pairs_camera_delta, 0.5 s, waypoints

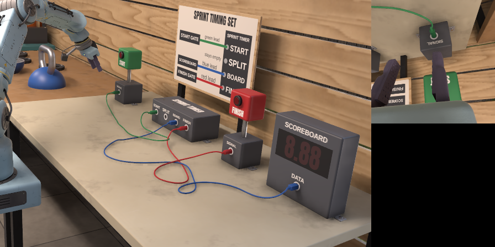R -376 -237 1927, 30 80 52, -56 -29 77, 50. Base. Camera 552, 8 -95 -30

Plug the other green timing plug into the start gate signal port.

done
